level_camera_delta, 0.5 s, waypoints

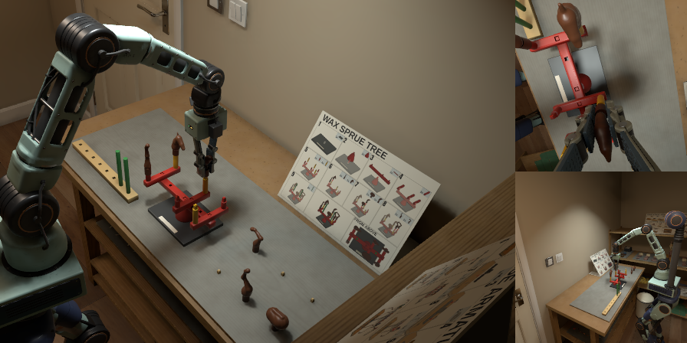R -67 964 1185, 1 100 0, 75 -1 66, 18. Base. Camera 1164, 5 63 77, 100 -8 0

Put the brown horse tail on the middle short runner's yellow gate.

R500514500500500501482 B500500500
